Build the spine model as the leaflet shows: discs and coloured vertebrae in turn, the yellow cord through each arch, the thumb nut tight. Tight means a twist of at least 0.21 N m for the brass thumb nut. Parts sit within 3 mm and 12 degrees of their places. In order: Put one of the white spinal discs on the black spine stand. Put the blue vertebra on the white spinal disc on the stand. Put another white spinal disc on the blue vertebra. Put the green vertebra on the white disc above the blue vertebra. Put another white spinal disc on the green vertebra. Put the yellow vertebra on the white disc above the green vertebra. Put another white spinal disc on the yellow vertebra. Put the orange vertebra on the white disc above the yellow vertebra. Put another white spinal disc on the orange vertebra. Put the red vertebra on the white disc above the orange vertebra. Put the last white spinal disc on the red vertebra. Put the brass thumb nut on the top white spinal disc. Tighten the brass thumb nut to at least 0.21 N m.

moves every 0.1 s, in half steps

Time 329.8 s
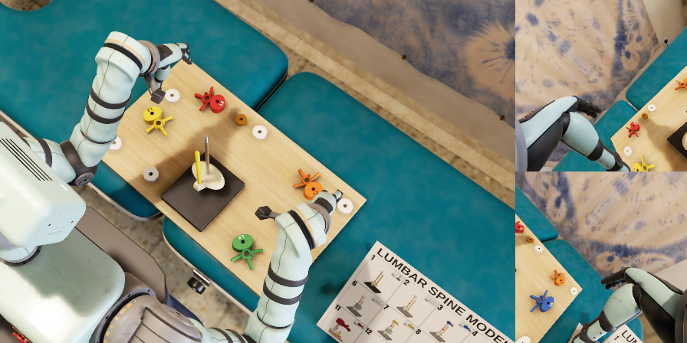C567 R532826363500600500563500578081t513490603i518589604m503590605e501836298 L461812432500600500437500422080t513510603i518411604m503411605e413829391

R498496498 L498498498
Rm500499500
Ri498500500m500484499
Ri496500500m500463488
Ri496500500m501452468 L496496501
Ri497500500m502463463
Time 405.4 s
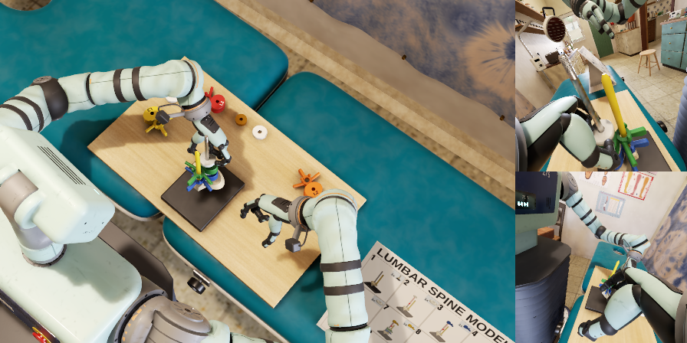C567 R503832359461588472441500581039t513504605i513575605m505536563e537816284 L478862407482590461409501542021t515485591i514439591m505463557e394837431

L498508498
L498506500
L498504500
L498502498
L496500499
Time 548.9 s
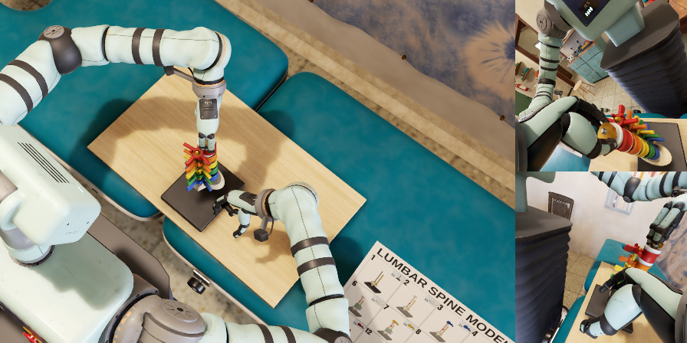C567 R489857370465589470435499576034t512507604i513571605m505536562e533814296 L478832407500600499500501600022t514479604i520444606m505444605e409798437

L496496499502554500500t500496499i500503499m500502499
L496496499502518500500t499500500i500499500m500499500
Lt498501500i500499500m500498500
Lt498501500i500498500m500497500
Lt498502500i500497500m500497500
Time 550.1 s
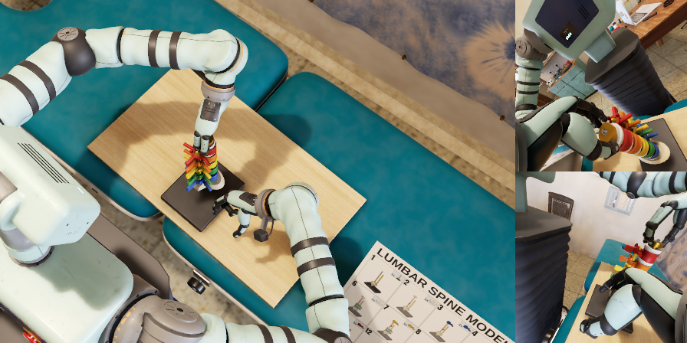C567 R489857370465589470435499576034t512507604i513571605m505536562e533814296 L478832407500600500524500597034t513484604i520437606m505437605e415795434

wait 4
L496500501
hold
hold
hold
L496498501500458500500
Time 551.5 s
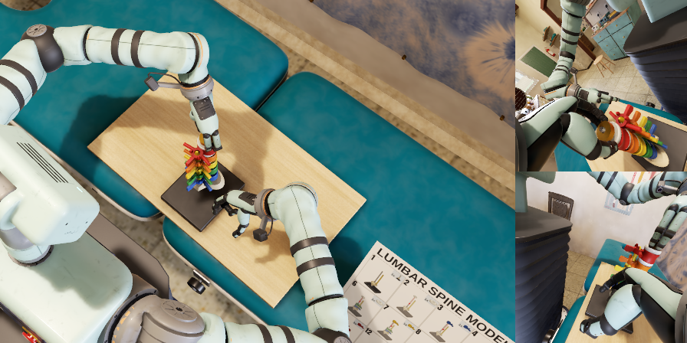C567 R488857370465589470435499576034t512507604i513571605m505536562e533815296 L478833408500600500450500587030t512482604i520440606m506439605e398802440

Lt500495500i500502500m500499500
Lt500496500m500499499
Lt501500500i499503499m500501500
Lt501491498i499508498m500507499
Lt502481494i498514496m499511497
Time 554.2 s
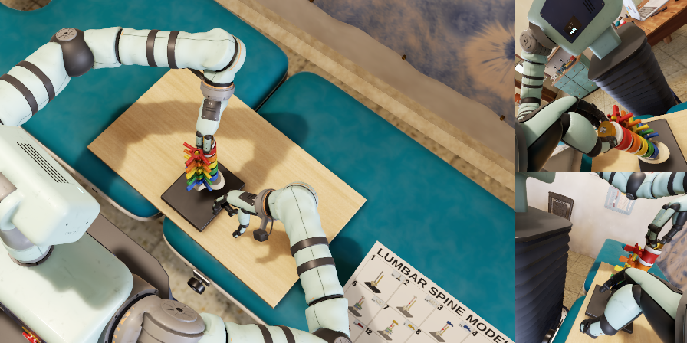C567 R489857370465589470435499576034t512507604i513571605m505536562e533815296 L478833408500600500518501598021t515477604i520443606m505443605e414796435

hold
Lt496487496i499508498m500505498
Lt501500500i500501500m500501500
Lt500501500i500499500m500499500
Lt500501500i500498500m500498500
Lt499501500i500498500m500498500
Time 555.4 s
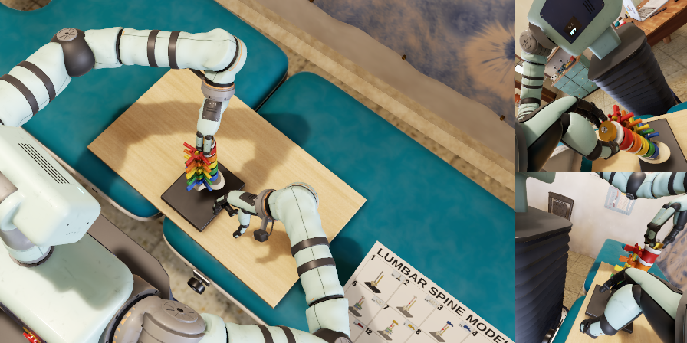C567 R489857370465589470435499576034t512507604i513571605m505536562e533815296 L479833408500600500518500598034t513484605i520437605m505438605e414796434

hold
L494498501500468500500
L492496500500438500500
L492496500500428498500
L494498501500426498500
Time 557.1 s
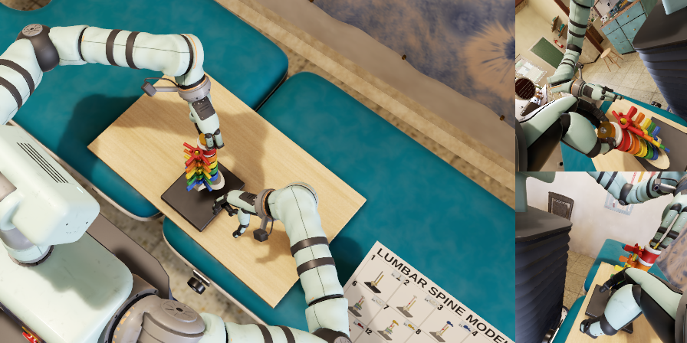C567 R489857370465589470435499576034t512507604i513571605m505536562e533814296 L478833408500600500445500584022t513477604i520442605m505443605e397803441

L500496500500534500500
L500496500500536500500t500481494
L500496498500536500500
L500496498500536500500t497480493i499511497m501509497
L500496498502536500500t496477491i499512496m501510496
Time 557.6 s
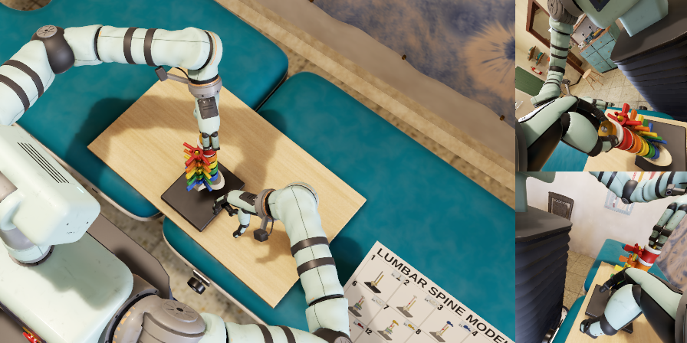C567 R489857370465589470435499576034t512507604i513571605m505536562e533814296 L479833408500600499476501597021t518477604i520442605m504445605e404801439

L498496498502536500500t495475490i498513496m501510496
L498496498500536500500t495473489i498514495m500511495
L500496498500532500500
L498496498502520500500t494474490
L498496498500508500500
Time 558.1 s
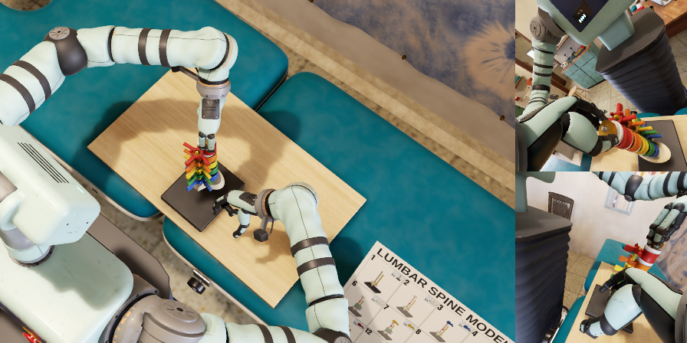C567 R489857370465589470435499576034t512507604i513571605m505536562e533814296 L479833408500600500502500600020t518476604i520442605m504445604e410798436

L498496498t492474490
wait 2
Lt495487496i499507498m501505498
Lt501500500i500501500m500501500
Lt500501500i500499500m500499500
Lt500501500i500499500m500498500
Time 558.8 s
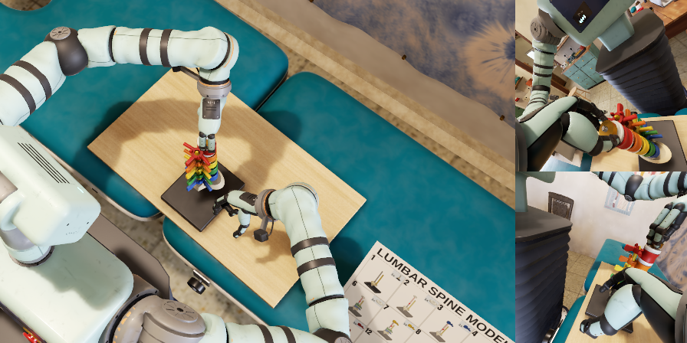C567 R489857370465589470435499576034t512507604i513571605m505536562e533814296 L479833408500600499502501600024t520479605i520440605m504444605e411798436

Lt498501500i500498500m500497500
Lt499502500i500497500m500497500
Lt499504500i500496500m500496500
Li500498500
Lt498504500i500501500
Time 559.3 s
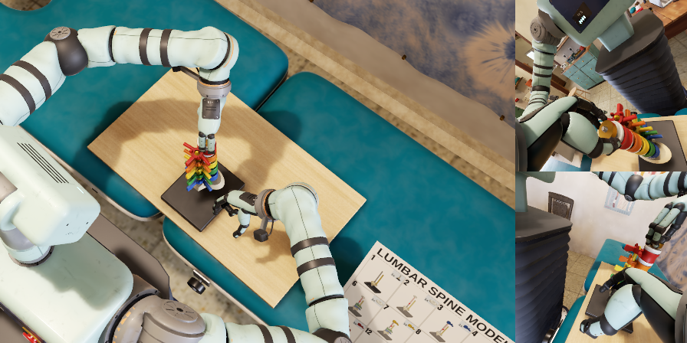C567 R489857370465589470435499576034t512507604i513571605m505536562e533814296 L479833408500600499502501600032t519482605i520436605m504439605e411798436

Lt496502500m501499500
Lt496501500m501499500
Lt496500500
hold
hold
L493498497502456500500t499500500m501499500
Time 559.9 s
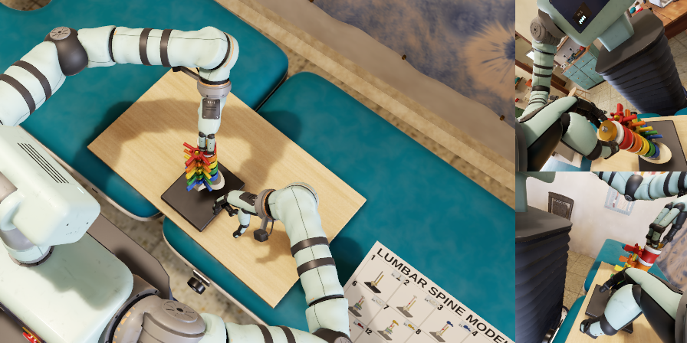C567 R489857370464589470435499576034t512507604i513571605m505536562e533814296 L479833408500600500497500600033t513484605i520438605m505438605e411798436

L491498498502410500500
L490496500500396500500
L492496502498402498500t500497500i500502500m500502500e434520517
L498496498497440496500t500495500i500505500m500504500
Lt500495500
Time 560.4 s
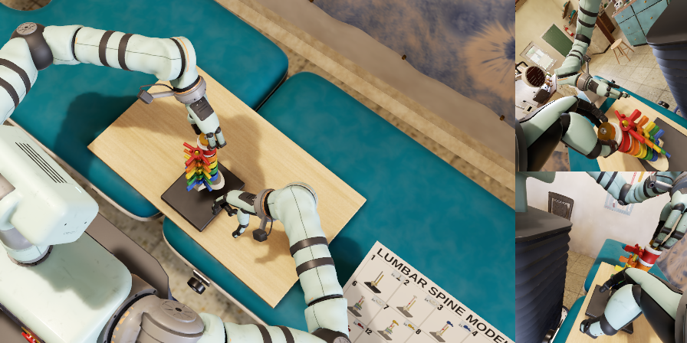C567 R488857370465589470435499576034t512507604i513571605m505536562e533815296 L478832408500600500430500572028t513481605i520441605m506440605e394803441

L500498500500496500500t500495500i500505500m500504500
Lt500498500i500499500m500505500
Lt500499500i500501500m500499500
Lt500489497i499506499m500503499
Lt501481494i499511497m499507497
L498498498500502500500t501480494m499509497
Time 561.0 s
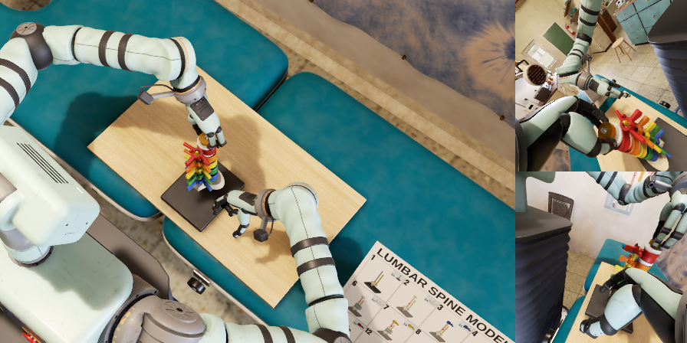C567 R489857370465589470435499576034t512507604i513571605m505536562e533814296 L478833408500600500430500571023t513478604i520442605m505442605e394803442

L500498498500514500500t501481494i498512497m499510497
L500496498500528500500i498511497m500509497
L500496500500534500500
L500498500500536500500
L498496498500536500500t498478492i498513496m500509497
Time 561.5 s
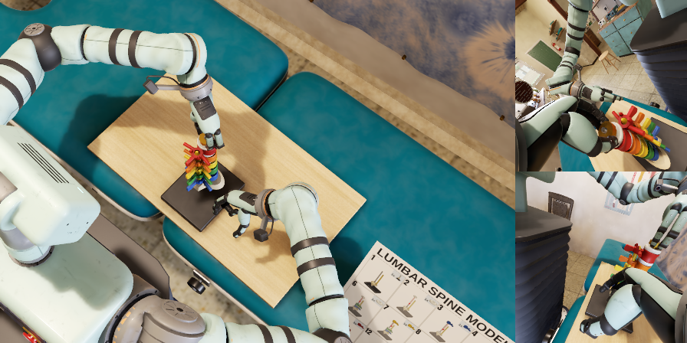C567 R489857370465589470435499576034t512507604i513571605m505536562e533814296 L478833408500600499449500586022t517478604i520443605m505444605e398802440

L498496498500534500500t497475491i498514496
L500498498500534500500t496473489i498515495m500511496
L500498500502534500500t495473489i499516495
L500496498502536500500t493473489m501509496
L500496498500534500500t491474490
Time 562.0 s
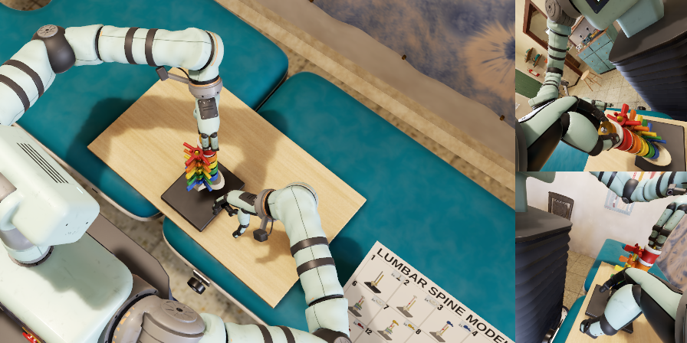C567 R489857370465589470435499576034t512507604i513571605m505536562e533814296 L478833408500600500479500598019t521476604i520443605m504445604e405800438

L500496500500520500500
Lt489474489i497514495
hold
Lt488475489m500510496
hold
L502498500500502500500t487475489
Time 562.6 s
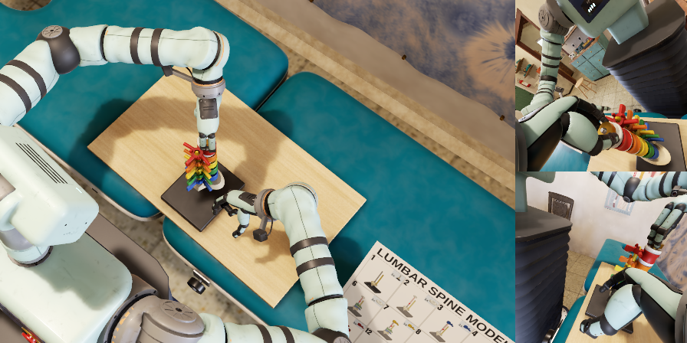C567 R489857370465589470435499576034t512507604i513571605m505536562e533814296 L478833408500600500488500599019t520476604i520443605m504444604e407799438

hold
Lt486475489i499515495
Lt491480493i499511497m501508497
Lt496494498i500504499m501503499
Lt500501500i499499500m500499500
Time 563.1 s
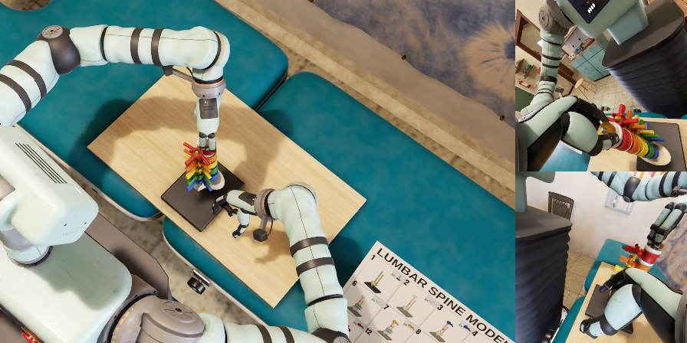C567 R489857370465589470435499576034t512507604i513571605m505536562e533815296 L478833408500600499488501599020t521476604i520443605m504444605e407799437

Lt500501500i499499500m500499500
Lt498502500i499498500m500498500
Lt498502500i499498500m500497500
Lt497505500i500496500m500495500
L498496498t494506500
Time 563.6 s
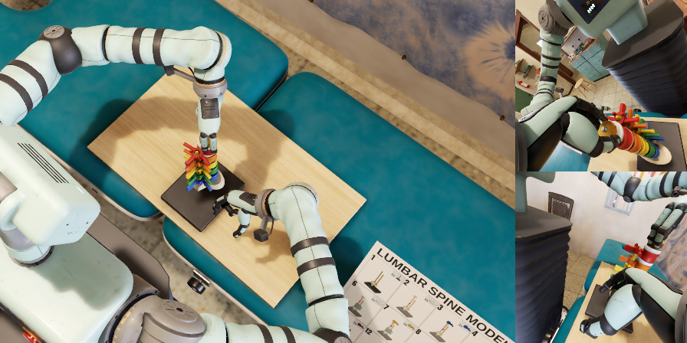C567 R489857370465589470435499576034t512507604i513571605m505536562e533814296 L479833408500600499489501599028t520480604i519439606m504440605e408799437

Lt493504500m501498500
Li501500500
Li500501500
hold
Lm500500501
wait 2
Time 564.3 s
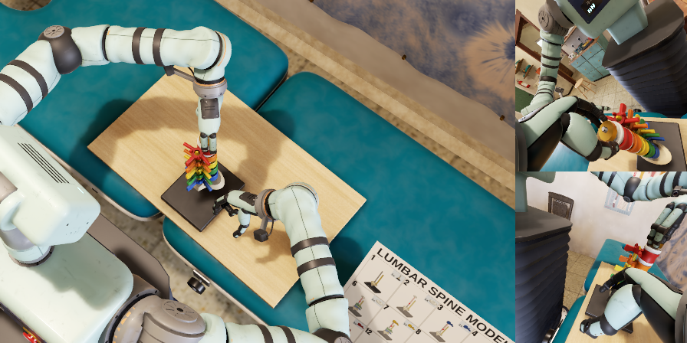C567 R489857370465589470435499576034t512507604i513571605m505536562e533814296 L479832408500600499488500599033t514484604i520438606m505438606e408799437

L496498499500476500500t499500501
L493498497500454500500
L492496500500446498500t499500500
L494496499500450498500t500497500i500504500m500504500
L496498499500470498500t500494500i500506500m500506500
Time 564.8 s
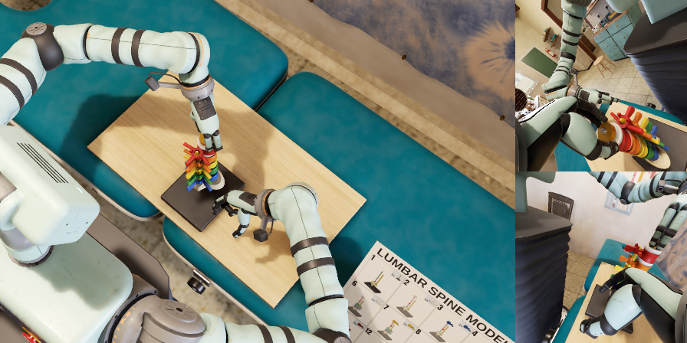C567 R489857370465589470435499576034t512507604i513571605m505536562e533814296 L478832408500600500451500587031t513483605i520439606m505440606e399801440

L498498498500490500500i500506500
Lt500495500i500506500
Lt500498499i500502499m500502499
L498498500t501488496i499506498m500506497
Lt502477492i499511496m500511495
Lt502471489i498514495m500514494
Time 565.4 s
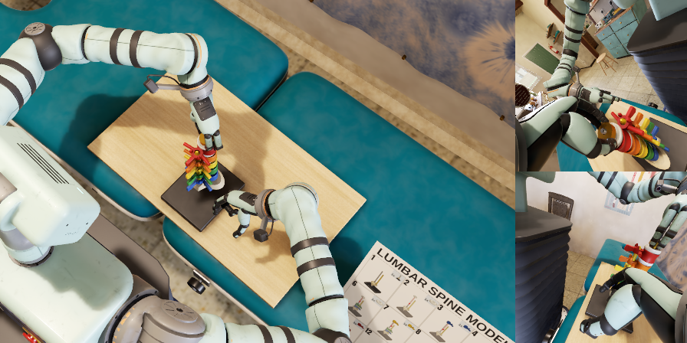C567 R489857370465589470435499576034t512507604i513571605m505536562e533814296 L478833407500600500449500586023t514479604i520443605m505443605e398801441

L498496500500502500500
L498496500500514500500i498514496
L500496500500528500500
L500496500500534500500
L500496500500536498500
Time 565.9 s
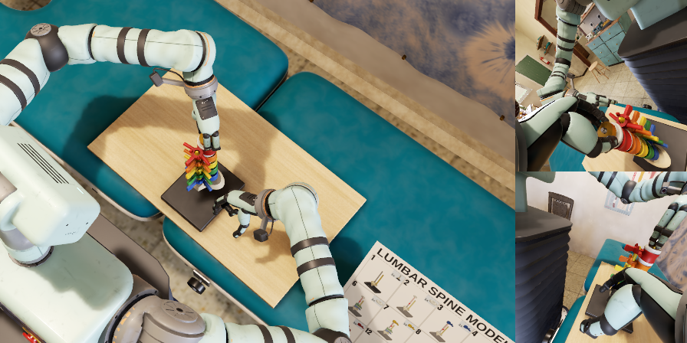C567 R489857370465589470435499576034t512507604i513571605m505536562e533814296 L478833408500600499465500593021t517478604i520443605m506444605e402800440

L500496498502536498500
L500496498502534500500t495474490i497516495m499512495
L500496498500534500500
L500496498500536500500
L500496498500536500500t492474490m500511496
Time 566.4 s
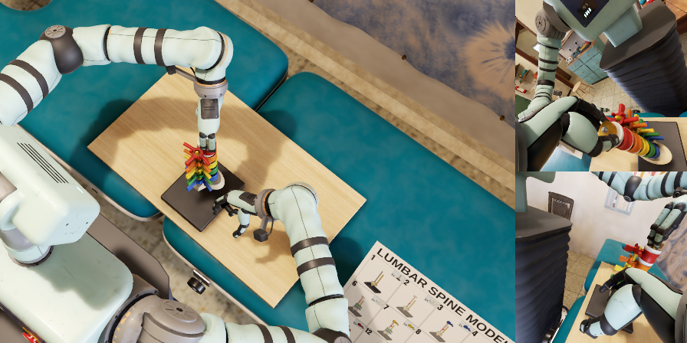C567 R489857370465589470435499576034t512507604i513571605m505536562e533814296 L479833408500600499497501600020t519477604i519443606m504446604e409798437

L500496498500532500500
L498496498502520500500
L498496498502508500500t491474489i499517494m501508496
hold
hold
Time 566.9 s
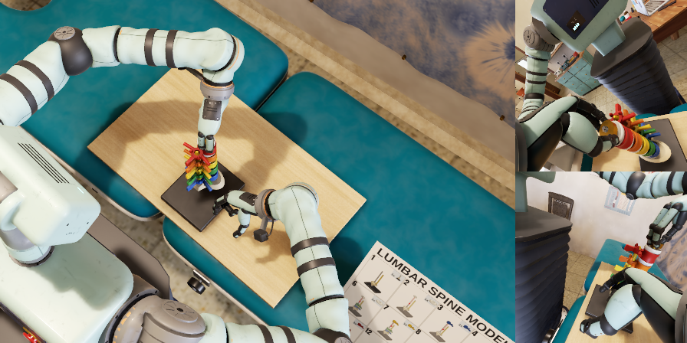C567 R489857370465589470435499576034t512507604i513571605m505536562e533814296 L479833408500600500512500599020t519477604i520442606m504447604e413796435

Lt495486496i499509498m500504498
Lt501500500i499500500m499500500
Lt500501500i499499500m500499500
Lt500501500i499499500m500498500
L496498499t499502500i500498500m500498500
Lt499502500i500497500m500497500
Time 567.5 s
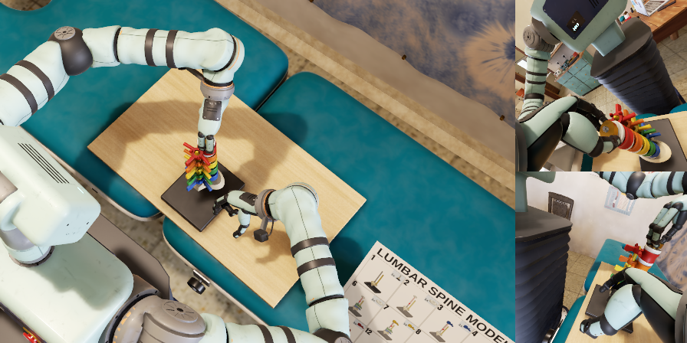C567 R489857370465589470435499576034t512507604i513571605m505536562e533814296 L479833407500600500513500599025t520480604i519440606m504445604e413796435

Lt496505500i500496500m500493501
Lt494504500i501498500m501493501
Lt494502500m501495500
hold
Lm501500500
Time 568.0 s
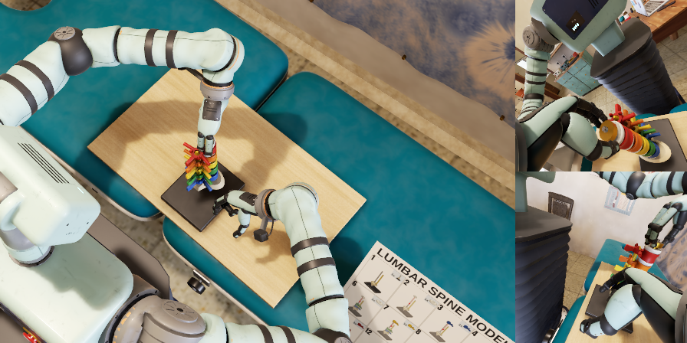C567 R489857370465589470435499576034t512507604i513571605m505536562e533814296 L479833407500600500513500599034t514484604i520437606m505437605e413796435

Lt499500500i500501499
hold
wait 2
L494496499500456500500
L490496500500412500500
L488498502500398500500e420532526
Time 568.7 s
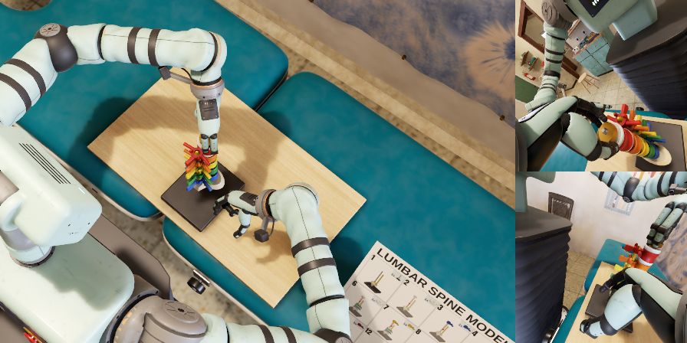C567 R489857370464589470435499576034t512507604i513571605m505536562e533814296 L478832407499600501471499596033t513484604i520438605m505438605e405799439

L492498502500404498500t500497500i500502500m500503500
L498496500498440498500t500495500i500504500m500505500
L500498498498480498500m500505500
L500498498t500496500i500504500m500501500
Lt499496500i500504500
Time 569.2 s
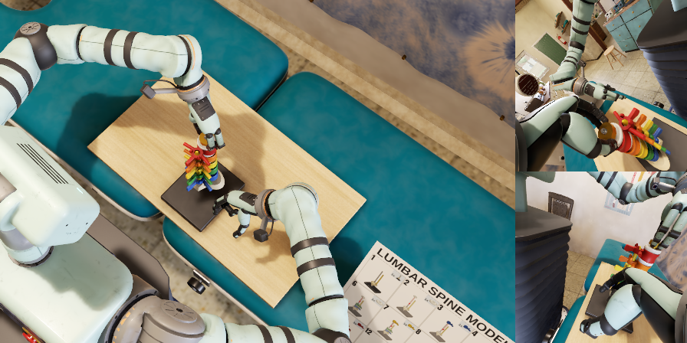C567 R489857370464589470435499576034t512507604i513571605m505536562e533814296 L478832408500600500439500579026t513480605i520442605m506441606e396802441

Lt499501500m500499500
Lt500494499i499501500m500504499
Lt501484495i499506498m499509497
Lt503474491i498512497m499514495
Lt502476491i499512496
L498498498500502500500t501482495i499509498m500509497
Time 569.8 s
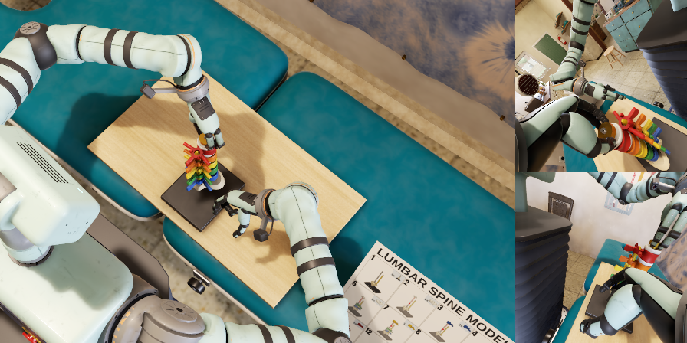C567 R489857370465589470435499576034t512507604i513571605m505536562e533814296 L478832408500600500439500579021t513477604i520443605m505443605e396802441

L500498498500514500500
L500496500500528500500t501482494
L500498500500534500500t501480493
L500498500502534500500t499480493
L500498498502534500500t498478492i498511496m500510496
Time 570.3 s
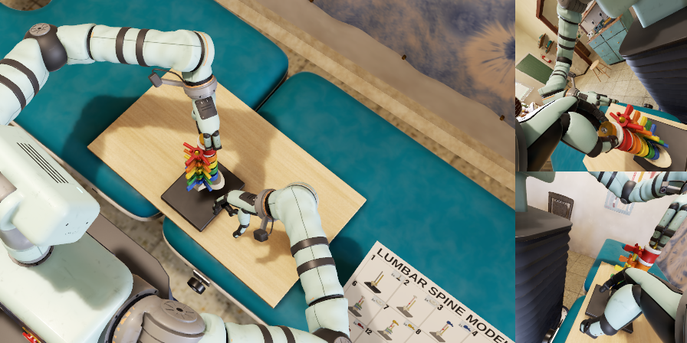C567 R489857370465589470435499576034t512507604i513571605m505536562e533814296 L478832408500600500463500593022t518477604i520442605m505443605e400801440

L500498498500534500500t497476491i498513496m500511496
L500498498500536500500t496475490i499514495
L500496498500536500500t494475490
L500496498500536500500t492475490
L500496498500532500500
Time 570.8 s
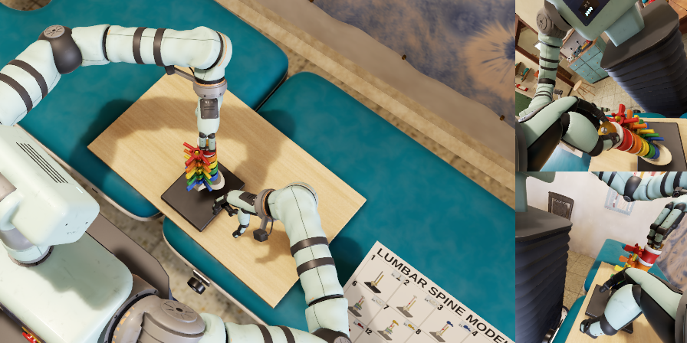C567 R489857370465589470435499576034t512507604i513571605m505536562e533814296 L478833408500600499495501600019t522476604i520443605m504445605e408798437

L502496498502520500500t489476490i498513496
hold
Lt486476490
hold
hold
